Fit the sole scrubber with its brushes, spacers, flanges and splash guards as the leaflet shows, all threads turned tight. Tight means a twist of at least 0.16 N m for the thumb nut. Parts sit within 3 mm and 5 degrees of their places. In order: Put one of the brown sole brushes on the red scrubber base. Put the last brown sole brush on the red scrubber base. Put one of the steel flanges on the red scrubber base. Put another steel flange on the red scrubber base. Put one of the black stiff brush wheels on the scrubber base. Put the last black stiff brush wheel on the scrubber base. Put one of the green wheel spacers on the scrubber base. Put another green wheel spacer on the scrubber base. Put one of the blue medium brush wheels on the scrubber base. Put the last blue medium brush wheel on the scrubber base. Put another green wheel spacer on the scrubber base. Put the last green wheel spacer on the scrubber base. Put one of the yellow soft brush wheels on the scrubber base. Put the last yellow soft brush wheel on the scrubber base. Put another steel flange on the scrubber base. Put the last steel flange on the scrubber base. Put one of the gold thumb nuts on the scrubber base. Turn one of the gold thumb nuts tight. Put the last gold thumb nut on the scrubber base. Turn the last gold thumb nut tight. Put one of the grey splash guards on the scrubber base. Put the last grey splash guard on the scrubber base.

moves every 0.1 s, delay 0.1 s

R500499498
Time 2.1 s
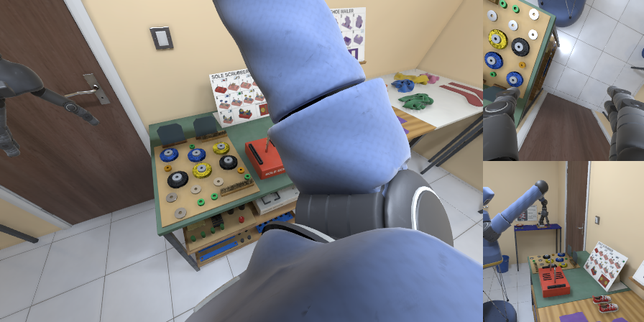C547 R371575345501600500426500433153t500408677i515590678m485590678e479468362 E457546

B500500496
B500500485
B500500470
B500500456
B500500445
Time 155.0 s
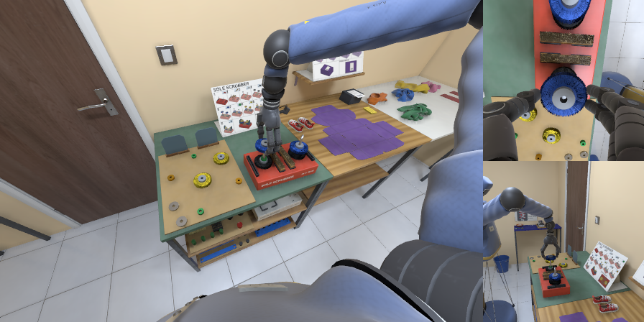C548 R528625387500600500532500405081t500448676i515550678m485551678e625505354 E488547

hold
R499499499
hold
hold
R499507499
R499516499e499509504
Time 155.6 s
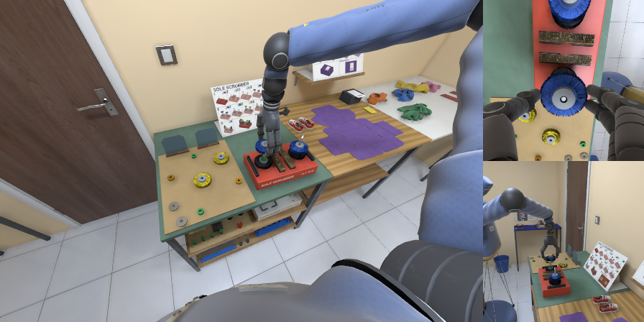C548 R528626387500600500532500405081t500448676i515550678m485551678e625505354 E488547

R499523499e498512506
R499525499e499515507
R499523499e500516507
R499519499e501513505
R499513498
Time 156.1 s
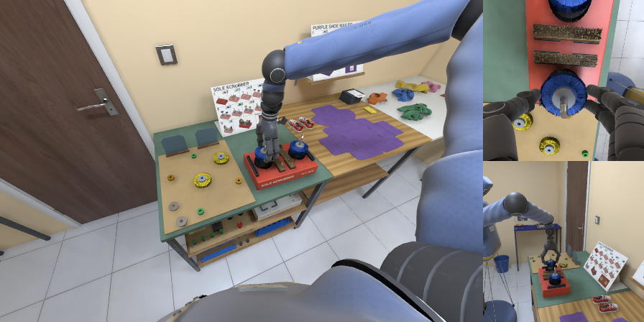C548 R528638387500600500532500405081t500448676i515550678m485551678e623511357 E488547

R499507498
R499502499
hold
hold
R499499499
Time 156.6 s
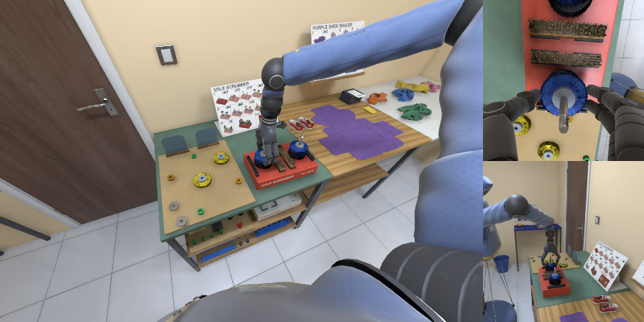C548 R528642387500600500532500405082t500447676i515551678m485552678e623513358 E488547

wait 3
Rt500510499i500492499m500492499
Rt500502500i500499500m500499500
Rt500499500i500501500m500501500
Rt500497500i500502500m500502500
Rt500496500i500503500m500503500
Rt500494500i500506500m500506500
Rt500489500i500512500m500511500
hold
hold
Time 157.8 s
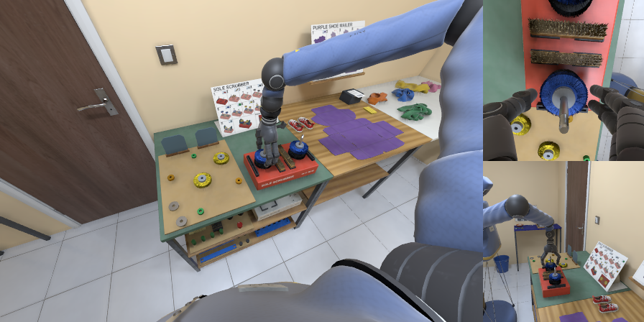C548 R528642387500600500532500405100t500438676i515560678m485561678e623513358 E488547

hold
hold
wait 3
R499490499t500511500i500493500m500493500
R498481498t500517500i500488500m500488500
R494475495t500514500i500488500m500488500
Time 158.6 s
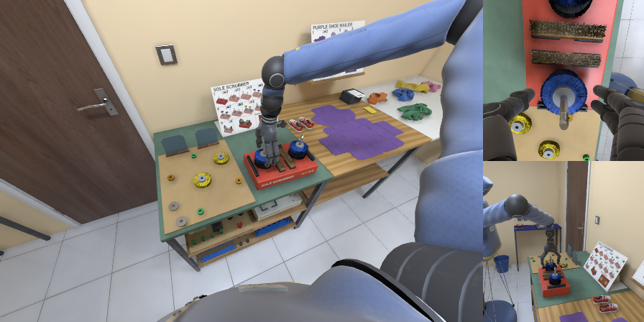C548 R528640387500600500532500405100t500439677i515562678m485562678e623512358 E488547

R489476490t500506500i500488500m500488500
R477486481i500488494m500488494e486492505
R465498473t500501500i500488490m500488490e475495512
R459509468t500508494i500487484m500487484e466500518
R457514466t500512488i500488487m500488487e463505520
